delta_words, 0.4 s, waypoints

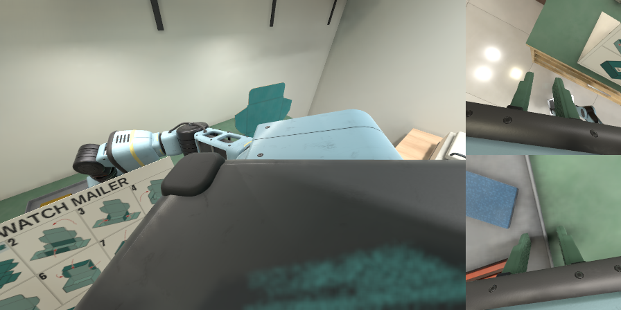R -443 516 374, -12 98 18, 80 -1 60, 40. L -433 335 -205, -33 91 26, 63 0 77, 30. Base. Head -73 41. Camera 1416, 0 66 75, 100 0 0

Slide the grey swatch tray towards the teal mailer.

R away 1 tipaway 0 close 40
